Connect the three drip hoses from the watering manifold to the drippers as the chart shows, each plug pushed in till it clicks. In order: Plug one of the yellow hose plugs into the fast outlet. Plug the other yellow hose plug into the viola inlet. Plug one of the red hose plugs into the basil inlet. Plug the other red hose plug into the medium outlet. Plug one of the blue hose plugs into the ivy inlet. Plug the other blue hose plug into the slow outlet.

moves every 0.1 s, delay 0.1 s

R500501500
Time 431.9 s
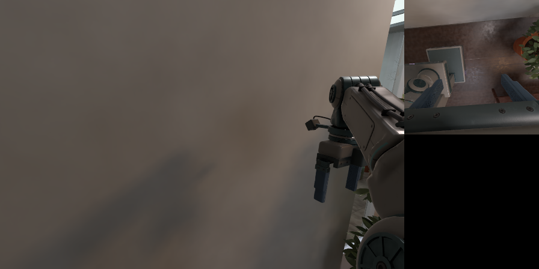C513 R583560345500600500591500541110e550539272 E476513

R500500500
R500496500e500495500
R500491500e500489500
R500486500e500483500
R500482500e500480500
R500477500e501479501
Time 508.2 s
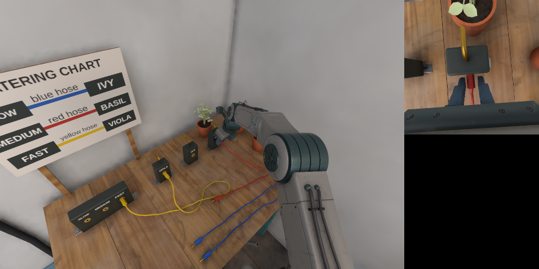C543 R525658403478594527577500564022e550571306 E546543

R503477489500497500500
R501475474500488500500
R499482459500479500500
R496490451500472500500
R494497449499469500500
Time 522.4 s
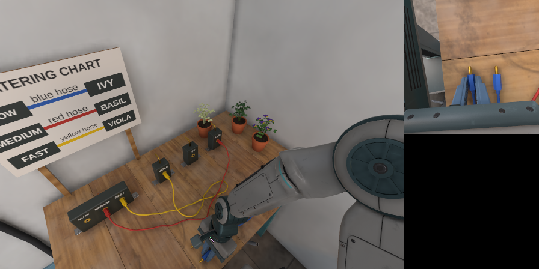C543 R507670288473594479438500579013e556537276 E546543

hold
hold
R500487500
R500472503500502500500
R500461515500509500500
R500461530500517500500
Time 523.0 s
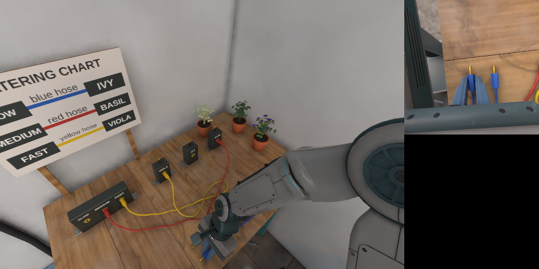C543 R507665288473594480439500579013e557534271 E546543

R499475544500525500500
R498491553500530500500
R499500557500532500500
R500502558500533500500
R500502557501533500500
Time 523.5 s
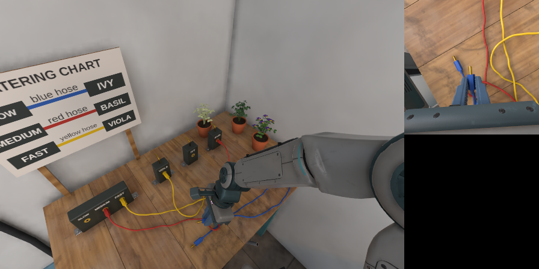C543 R506654311467594493481501598013e557532267 E546543

R500502557501532500500e484509516
R501501557501532500500
R501501557501533500500
R502502557501533499500
R500502558501532499500
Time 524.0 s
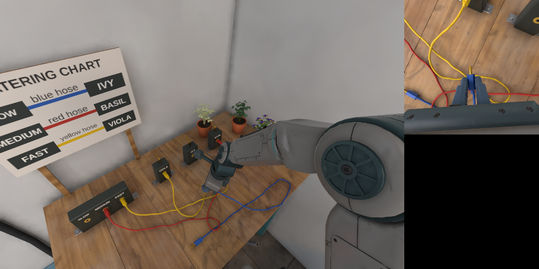C543 R506655342469594513541501591013e549538277 E546543

R494505558501528500500
R488508555501522500500
R485508541501513500500
R484505525
R491502512
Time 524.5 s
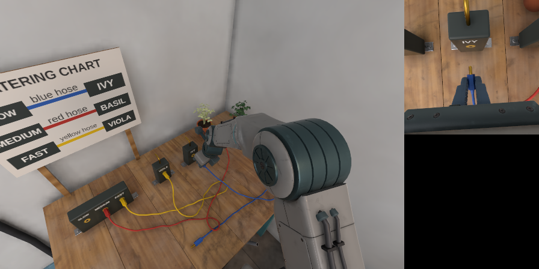C544 R502658370478594525576501565013e535549288 E546543

hold
hold
hold
hold
R498499502
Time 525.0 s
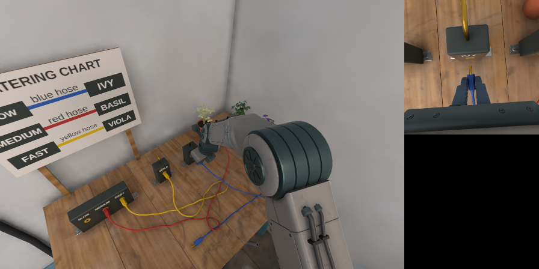C543 R500659373478594526576500565013e533552290 E546543

R497499503
R497499504500500499500
R497500505
R496500505
R496500504
